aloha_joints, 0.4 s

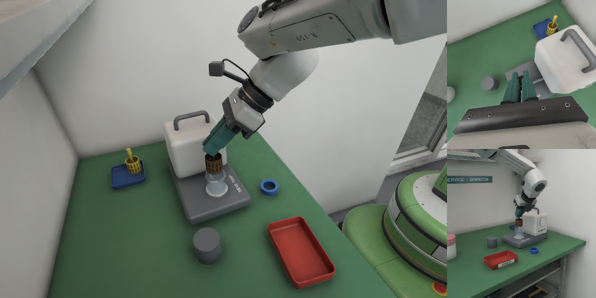R joints -43 82 116 119 -25 -63 92, 797 -98 163, 65 -14 -75, -20 -98 0, 10. Torso joints 514. Base. Camera 885 316 466, -21 -77 -60, -95 30 -5
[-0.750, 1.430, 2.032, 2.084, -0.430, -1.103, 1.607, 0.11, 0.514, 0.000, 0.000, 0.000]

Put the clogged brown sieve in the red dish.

[-0.783, 1.431, 2.043, 2.121, -0.408, -1.133, 1.587, 0.00, 0.514, 0.000, 0.000, 0.000]
